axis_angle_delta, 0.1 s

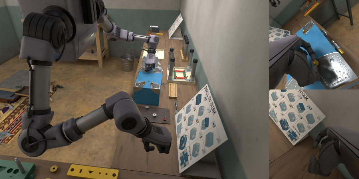R 411 -303 1075, 3 1 -100, 94 34 3, 10, tips 15 28 109, 22 64 109, 5 44 74, -11 40 66, -27 37 59. L 319 540 949, 0 1 -100, 6 100 1, 3, tips 15 -32 108, 22 -56 109, 5 -44 68, -12 -41 60, -27 -39 54. Base. Camera 387 -752 1623, -11 83 -55, 99 13 0

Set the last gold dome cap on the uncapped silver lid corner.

right position: 0.0 0.0 0.0; gripper: 1.0; thumb: 0.0 0.0 0.0; index: 0.0 0.0 0.0; middle: 0.0 0.0 0.0; ring: 0.0 0.0 0.0; little: 0.0 0.0 0.0
left position: 0.0 0.0 -0.1; gripper: 0.4; thumb: 0.0 0.1 0.0; index: 0.0 -0.1 0.0; middle: 0.0 0.0 -0.1; ring: 0.0 0.0 0.0; little: 0.0 0.0 0.0
